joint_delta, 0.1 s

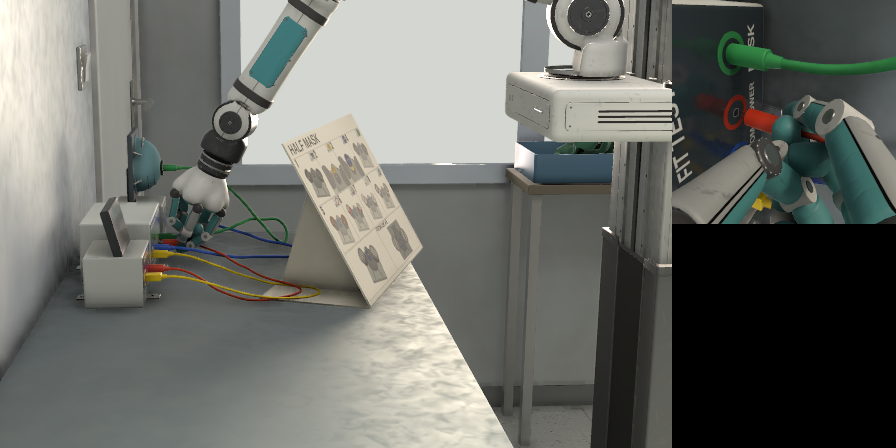R joints 11 63 82 2 9 -141, 750 -130 39, 42 -8 -90, -56 77 -33, 17, tips 0 32 90, 11 -2 147, 2 7 145, 7 -8 129, 18 4 106. Torso joints 850. Base. Camera 616 1827 515, -8 -97 -22, -100 8 1

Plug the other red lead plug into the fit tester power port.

R499506488497507504485t500496510i495500497m499495497r498501502l503503490 B500500500
